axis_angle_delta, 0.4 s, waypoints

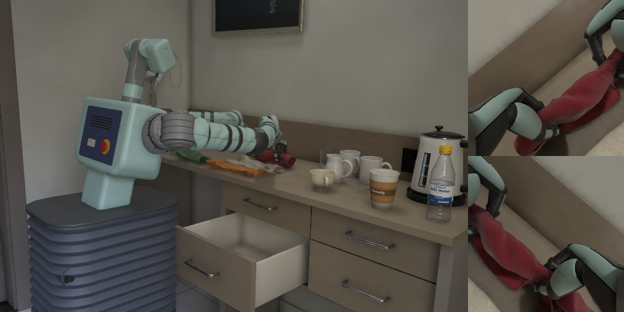R 764 -74 870, 12 15 -98, 99 -1 12, 2, tips 12 26 105, 20 40 105, 5 43 106. L 764 60 870, 12 -16 -98, -99 1 -12, 3, tips 13 -25 105, 19 -41 105, 3 -41 105. Base. Camera -674 -1306 1259, 67 71 -20, 73 -69 2

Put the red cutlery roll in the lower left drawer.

right position: -0.2 0.0 2.1; gripper: 0.0; thumb: 0.2 1.9 -0.6; index: -0.3 -0.9 -0.4; middle: -0.1 -0.8 -0.4
left position: -0.2 -0.1 2.1; rotation: -0.38 0.29 -0.88 0.1; gripper: 0.0; thumb: 0.1 -1.6 -0.5; index: -0.3 0.9 -0.4; middle: 0.0 0.5 -0.2
base: 0.0 0.0 0.0
